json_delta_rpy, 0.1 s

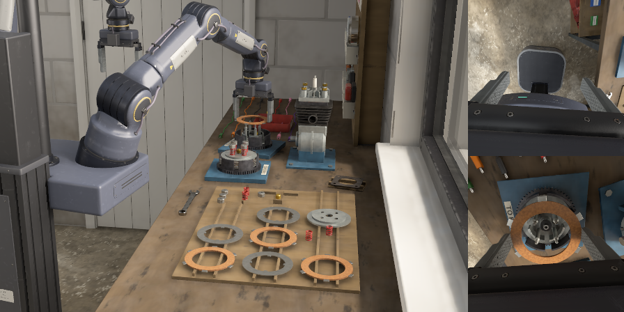R 614 -373 114, 0 0 -100, -6 -100 0, 106. L 377 -20 292, 0 0 -100, 0 -100 0, 110. Base. Camera -1390 -1011 668, 90 31 -31, 33 -94 0

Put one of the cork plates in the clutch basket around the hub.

{"right": {"position": {"x": 0.4, "y": 0.1, "z": -6.0}, "grip": 0.87}}
